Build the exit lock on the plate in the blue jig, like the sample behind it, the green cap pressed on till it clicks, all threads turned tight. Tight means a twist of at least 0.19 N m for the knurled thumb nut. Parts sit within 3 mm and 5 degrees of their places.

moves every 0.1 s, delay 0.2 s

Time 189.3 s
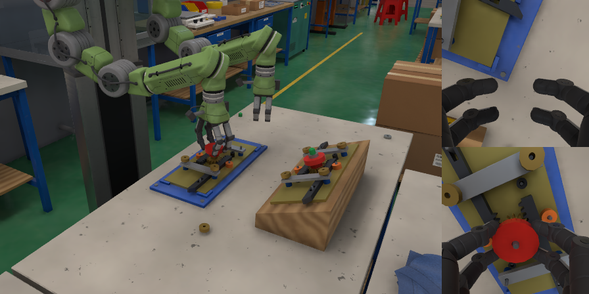C527 R495633511501600500437501578035t519474646i518526646m482526646r482474646e423587535 L534625547500600500515500599036t519526631i518474630m482474630r482526631e478582596

R499498501500489500500
R499498501500486500500
R498499501500485501500
R498500500500485501500
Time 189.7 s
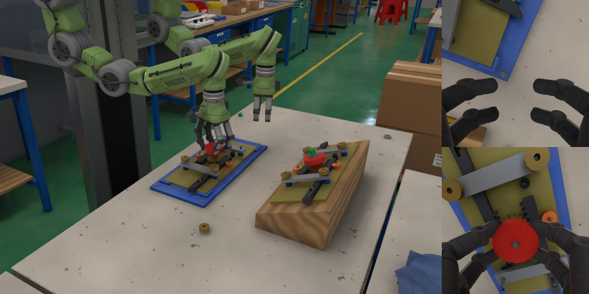C527 R495633511501600500430500572035t519474646i518526646m482526646r482474646e423587535 L534625547500600500515500599036t519526631i518474630m482474630r482526631e477582596

R499500500501485500500
R499501500500487500500
R499502500
R499502500
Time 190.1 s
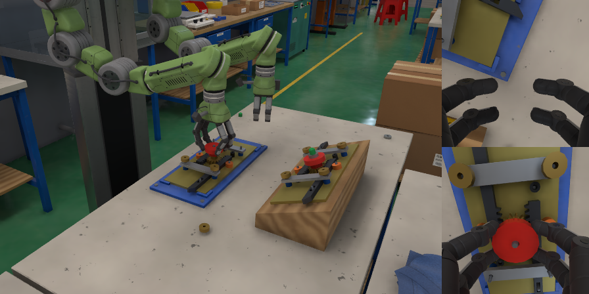C527 R495633511500600501416499554035t519474646i518526646m482526646r482474646e424585535 L534625547500600500515500599036t519526631i518474630m482474630r482526631e477582596

R499502500
R498503500
R498504500
R499504501
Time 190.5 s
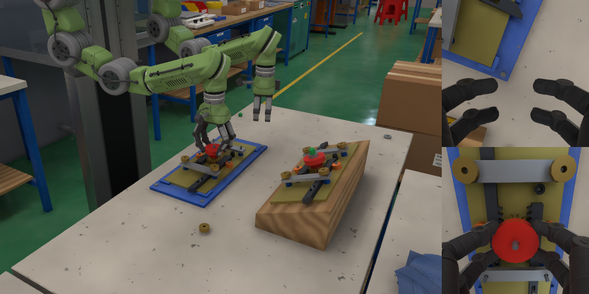C527 R495634511499600500413499549035t519474646i518526646m482526646r482474646e423586535 L534625547500600500515500599036t519526631i518474630m482474630r482526631e477582596

R499503501
R499503500t500507498i501490497m501489497r501511497
Rt500501500i500498500m500498500r500502500
R498501500t500499500i500501500m500501500r500499500
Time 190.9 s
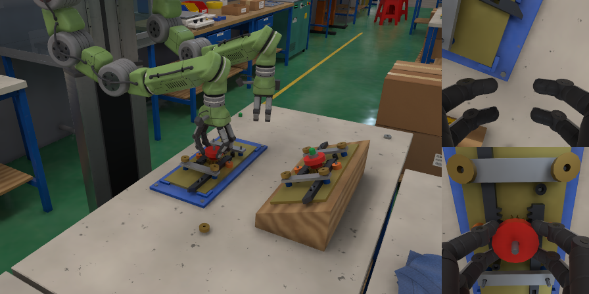C527 R495636511499600500413500549035t519474646i518526646m482526646r482474646e423586535 L534625547500600500515500599036t519526631i518474630m482474630r482526631e477582596

Rt500498500i500501500m500501500r500498500
Rt500498500i500502500m500502500r500498500
Rt500498500i500502500m500502500r500498500
Rt500494500i500506500m500506500r500494500
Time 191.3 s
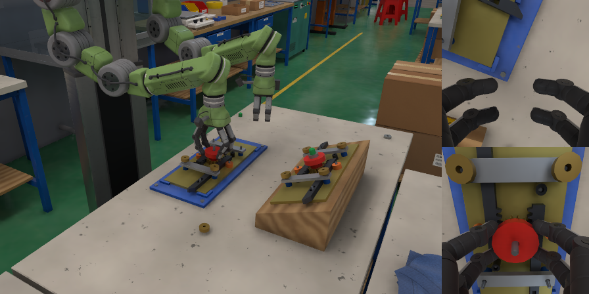C527 R495636511500600500413500549039t519473646i518528646m482528646r482472646e423587535 L534625547500600500515500599036t519526631i518474630m482474630r482526631e477582596

hold
hold
hold
R498487500 L506501512500492500500
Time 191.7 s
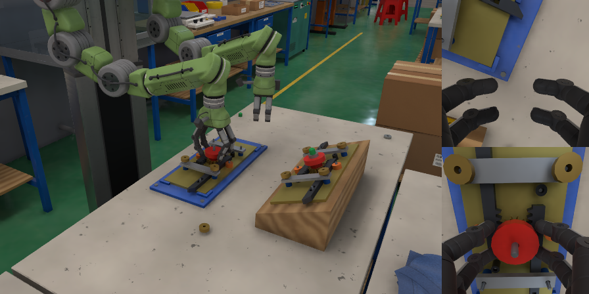C527 R495637511499600500413499549049t519467646i518532646m482533646r482467646e423587535 L534625547500600500515500599036t519526631i518474630m482474630r482526631e477582596

R495474497500502500500 L514503526500483500500
R483473487500506500500 L522505539500475500500
R469478477501509500500t500502500i500498500m500498500r500502500 L527507548500470500500
R458486469501512500500t500505500i500496500m500495500r500504500 L531508553500466499500
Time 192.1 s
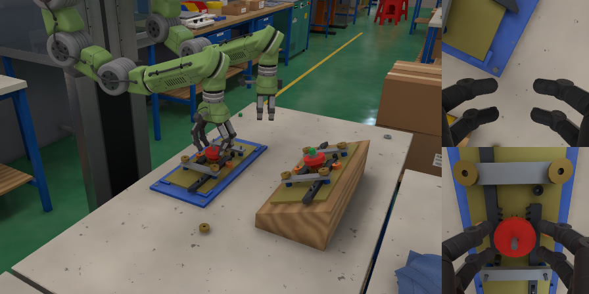C527 R494631510500600500414500550052t519466646i518534646m482534646r482465646e423585535 L538626553500600500503500600036t519526631i518474630m482474630r482526631e478582598

R452494464500515501500 L532508556501463499500
R450498461500516501500t500505500i500496500m500496500r500504500 L533508557501462499500
R451498462500515501500t500505500i500496500m500496500r500504500e475497495 L534508557501463499500e519503511
R455499466500514501500m500496500r500504500e480495496 L534508558501463499500
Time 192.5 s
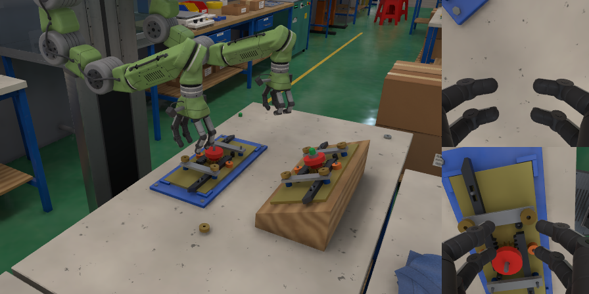C527 R478625498501600500424500565045t519470646i518531646m482531646r482468646e413584532 L551629575499600500455500589036t519526631i518474630m482474630r482526631e481582603

R461500471500512501500i500496500m500496500r500504500e485497497 L534508558500463499500
R470502478499509501500t500502500m500496500r500504500 L534508558501463499500
R480503485499506501500t500507498i500491498m500491498r500509498 L534508557501462499500
R489503493500503501500t500501500i500499500m500499500r500501500 L534508557501462499500
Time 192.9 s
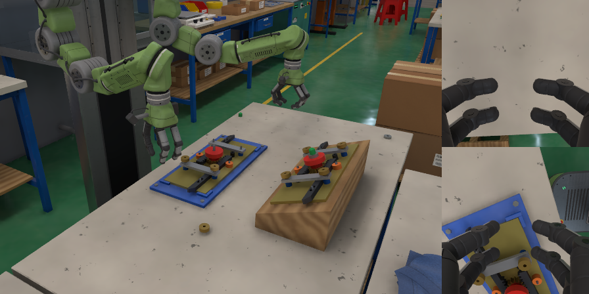C527 R459624483501600501439500579037t519475646i518527646m482527646r482472646e403584531 L566634600499600499414500551036t519526631i518474630m482474630r482526631e491582609

Rt500498501i500501501m500502501r500499501 L534508557501463499500
L534507557501463498500
L534507556501463498500
Rm500501500 L530506551501467498500e535482525
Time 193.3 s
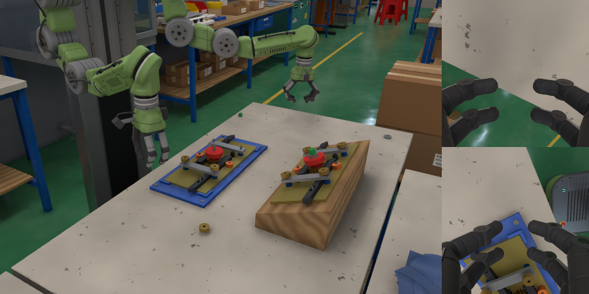C527 R454625479500600501444500583030t519477646i518524646m482523646r482476646e401584530 L581638625498600499400498497036t519526631i518474630m482474630r482526631e505577618

L526505544501472498500
L519506533501479499500
L514505522501485499500
L506503510501492498500
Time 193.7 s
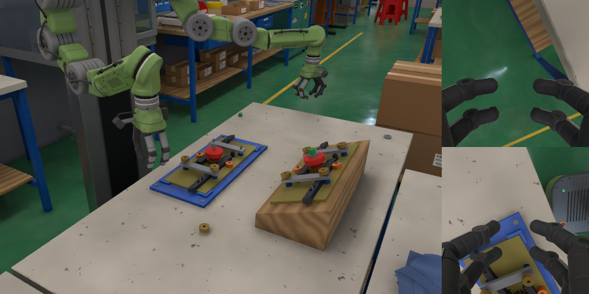C527 R454625479500600500443500582034t519475647i518525647m482525647r482475647e401585530 L594642647499600499414498449036t519526631i518474630m482474630r482526631e521568629

hold
hold
hold
L499499500
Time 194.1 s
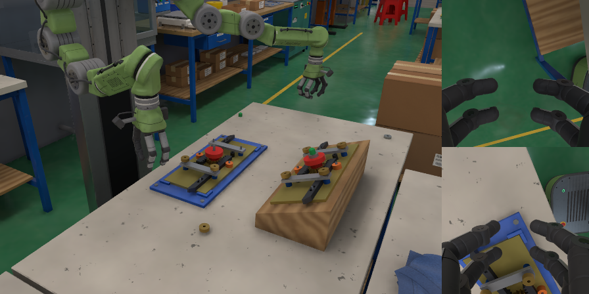C527 R454625479500600500443500582034t519475647i518525647m482526647r482475647e401585530 L598644653500600499422499438036t519526631i518474630m482474630r482526631e526564632

R499499500
B500502497
B500509487
L499499500 B501519472
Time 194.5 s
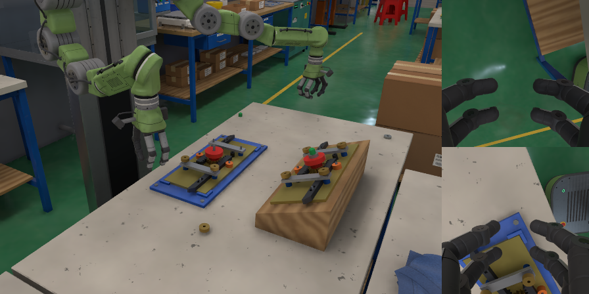C527 R454625479500600500443500582034t519475647i518525647m482526647r482475647e401585530 L598643653500600500422500438036t519526631i518474630m482474630r482526631e525564632

B502528458
B503536446
B504543438
B505547431
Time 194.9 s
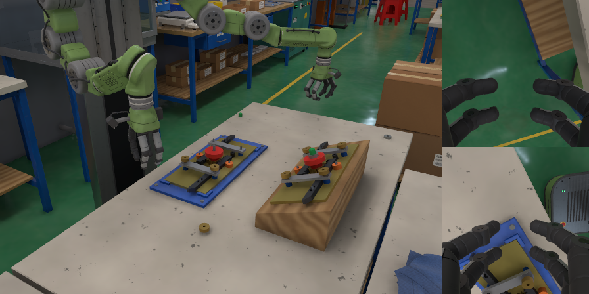C527 R450625479500600501450500587034t519475647i518525647m482526647r482475647e402585535 L607643642501600500417501444036t519526631i518474630m482474630r482526631e534564627

B505549428
B505548427
B505546431
B505542437
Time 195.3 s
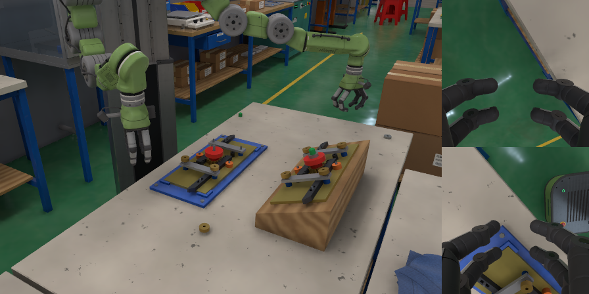C527 R444625484500600500468500595034t519475647i518525647m482526647r482475647e407585548 L630644612500600500407500462036t519526631i518474630m482474630r482526631e555564612

B504536446
B502528458
B501519472
B500509486
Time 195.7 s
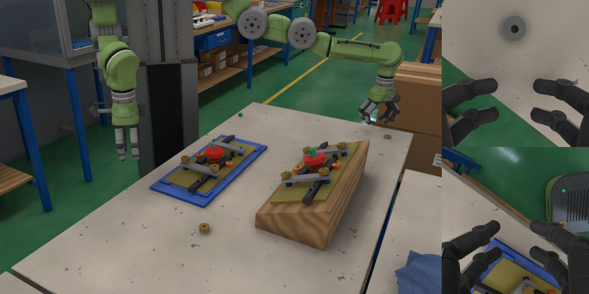C527 R437625489500600500487500599034t519475647i518525647m482526647r482475647e413585559 L645644579500600500402500480036t519526631i518474630m482474630r482526631e570564593

hold
hold
hold
hold
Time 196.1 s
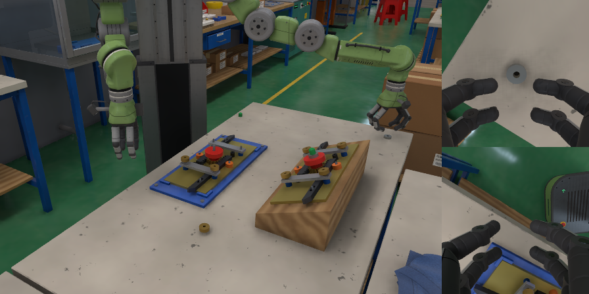C527 R435625491500600500493500600034t519475647i518525647m482526647r482475647e415585562 L648644569500600500401500486036t519526631i518474630m482474630r482526631e574565588

hold
hold
hold
hold
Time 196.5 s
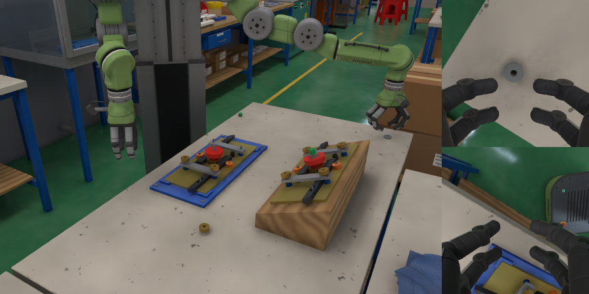C527 R435625491500600500492500600034t519475647i518525647m482526647r482475647e415585562 L647644569500600500401500486036t519526631i518474630m482474630r482526631e574564588

L498505499
L499512497500501500500
L500513498
L500511500t500497500i500502500m500503500r500497500
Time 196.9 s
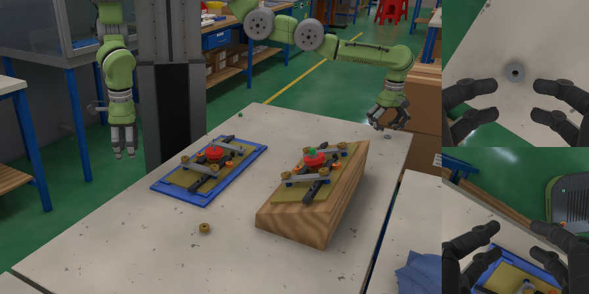C527 R435625491500600500492500600034t519475647i518525647m482526647r482475647e415585562 L647645569500600500401500486036t519526631i518474630m482474630r482526631e574564588

L499508501t500495500i500505500m500505500r500495500
L498504501
Lt500497500i500505500m500505500r500495500
Li500505500m500505500r500495500
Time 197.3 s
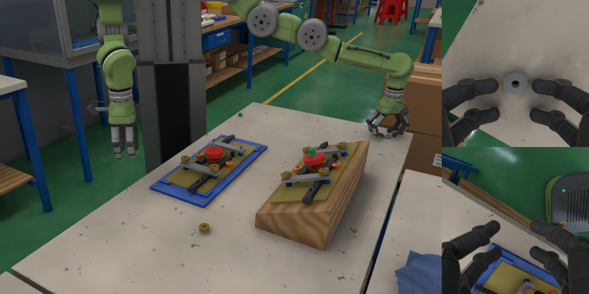C527 R435625491500600500492500600034t519475647i518525647m482526647r482475647e415585562 L648650568500600500401500487032t519523631i518475630m482476630r482524630e576564587

Lt500498500i500505500m500505500r500495500
Lt500497500i500505500m500505500r500495500
Lt500501500i500499500m500505500r500495500
Li500499500m500505500r500495500
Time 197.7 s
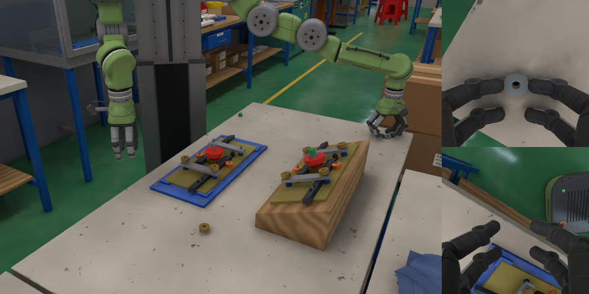C527 R435625491500600500492500600034t519475647i518525647m482526647r482475647e415585562 L648650568500600500401500487023t519520631i518481630m482482630r482518630e576564587

Lm500505500r500495500
Lm500505500r500495500
Lm500505500r500495500
Lm500505500r500495500
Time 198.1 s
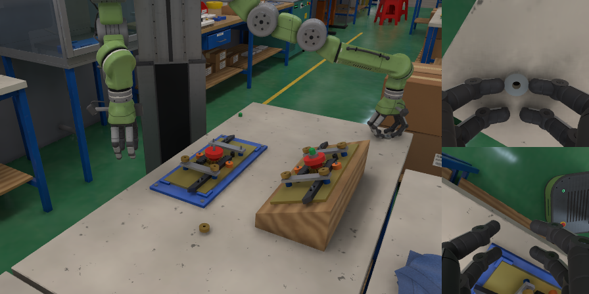C527 R435625491500600500492500600034t519475647i518525647m482526647r482475647e415585562 L648650568500600500401500487025t519521631i518481631m482487630r482512631e576564587

Lm500505500r500495500
Lt500497500i500501500m500501500r500499500
Lt500493498i500506498m500504497r500496497
Lt500495500i500502500m500503500r500497500
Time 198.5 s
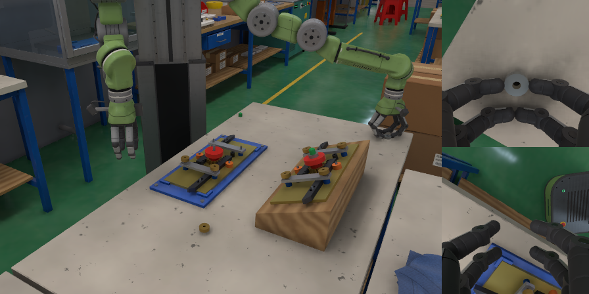C527 R435625491500600500492500600034t519475647i518525647m482526647r482475647e415585562 L648650568500600500401500487025t519521631i518481631m482493631r482507631e576564587

Lt500497499i500503499m500503499r500497499
Lt500495498i500507497m500507497r500493497
Lt500492496i500512494m500511493r500489493
L497497500t500492495m500511492r500489492
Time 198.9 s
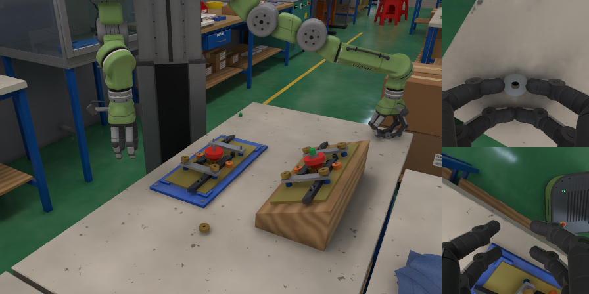C527 R435625491500600500492500600034t519475647i518525647m482526647r482475647e415585562 L648650568500600500401500487021t519518631i518481631m482493631r482506631e576564587

L490489497500502500500t499491496i500513494m500512493r500488493
L481481492500506500500
L465480485500511500500r500488493
L451483478500515500500
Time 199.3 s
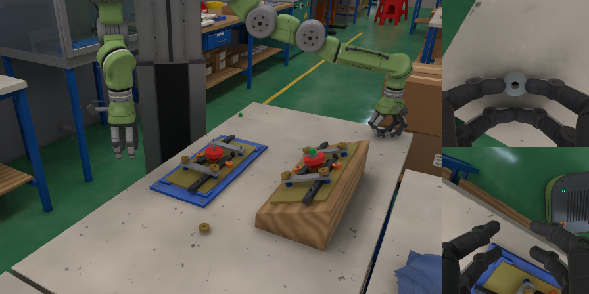C527 R435625491500600500492500600034t519475647i518525647m482526647r482475647e415585562 L646649568500600500401500488019t519517631i518482630m482494630r482505631e574566587

L442487474500517500500
L440488472500518501500e454518497
L440488471501518502500
L441488471501518502500
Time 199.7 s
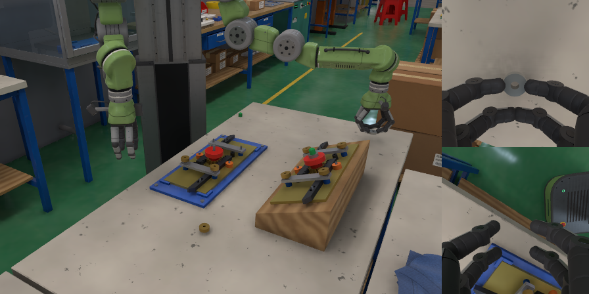C527 R435625491500600501492499600034t519475647i518525647m482526647r482475647e415585562 L628641559502600499400502508019t518516631i518481631m482494631r482505631e555574586

L441488471500518501500
L441488470500518501500
L441488469500518502500
L441489469500517502500
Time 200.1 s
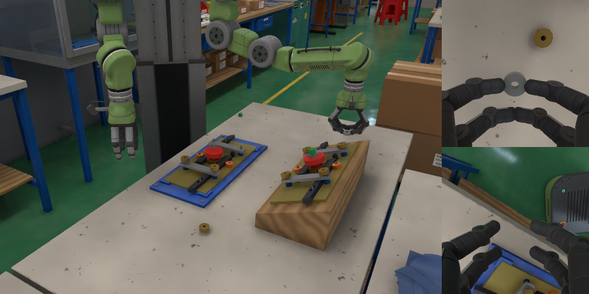C527 R435625491500600501492499600034t519475647i518525647m482526647r482475647e415585562 L602636546502600500406502534019t518516631i518481631m482494631r482505631e536579586

L441490469500517502500
L440491468500517501500
L440493469500516501500e482499498
L440496469500516501500e485501496
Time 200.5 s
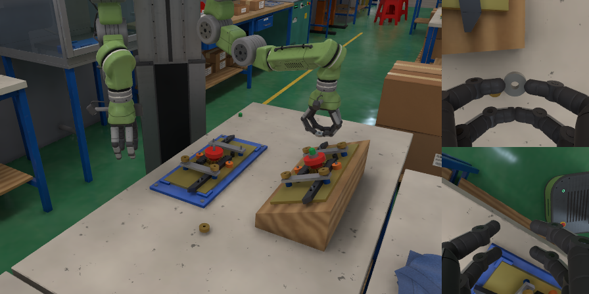C527 R435625491500600501492499600034t519475647i518525647m482526647r482475647e415585562 L577632532501600500418501557019t518516631i518481631m482494631r482505631e523578587

L440497470500516501500e487500494
L438497472500515502500
L437496475500515502500i499514493e488501493
Re500500499 L436496480500515501500i499514493e487505494
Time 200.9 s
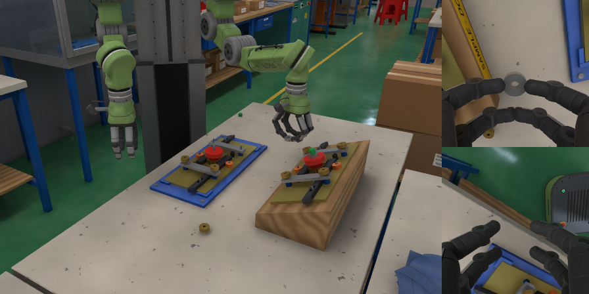C527 R435625491500600500492500600034t519475647i518525647m482526647r482475647e415585562 L552630519502600500434501575019t518516631i518481631m482494631r482505631e515578586

L434496487499516501500i499514493
L434496494499516501500i499514493
L440498502500514501500i499514493
L448500507500513501500i498514493
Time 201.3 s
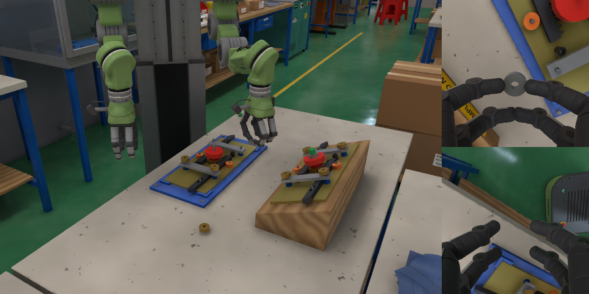C527 R435625491500600500492500600034t519475647i518525647m482526647r482475647e415585562 L524628510501600500453501588019t518516631i518482631m482494631r482505631e509578585

L462504508500510501500i498514493
L475506506500507501500i498514493
L487505503i498514493
Li498514493
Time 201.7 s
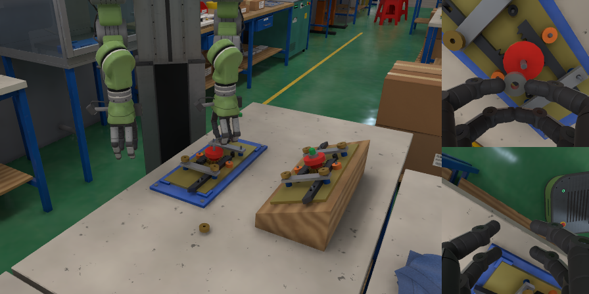C527 R435625491500600500492500600034t519475647i518525647m482526647r482475647e415585562 L502628511501600500471501596019t518516631i518482631m482494631r482505631e505578588

L499500501500500501500i498514493
Li498514493
Li498514493
Li498514493
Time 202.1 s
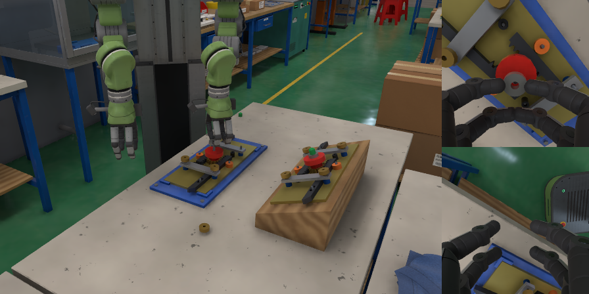C527 R435625491500600501492499600034t519475647i518525647m482526647r482475647e415585562 L499630512501600500474500596019t518516631i518482631m482494631r482505631e504578588

L501500501i498514493
L502502501i498514493
L502503501i498514493
L501503501i498514493
L500502501i497514493
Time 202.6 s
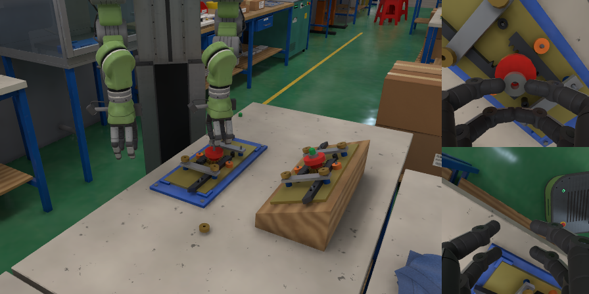C527 R435625491500600500492500600034t519475647i518525647m482526647r482475647e415585562 L499630512500600500474500596019t518516631i518482631m482494631r482505631e504579588

L500502501i497514493
L500503501i497514493
L500504501i497514493
L500504501i497514493
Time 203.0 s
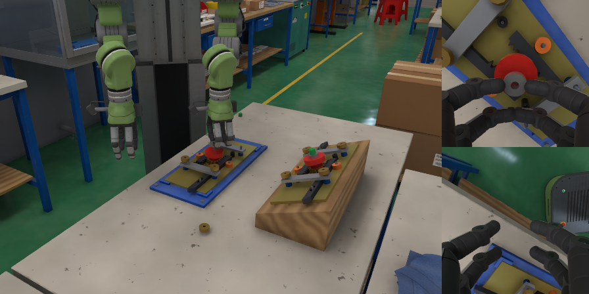C527 R435625491500600500492500600034t519475647i518525647m482526647r482475647e415585562 L499632512500600500474500596019t518516631i518482631m482494631r482505631e504579588

L500504501i497514493
L500504501i497514493
L500503501i497513493
L500503501t501491495i497513493
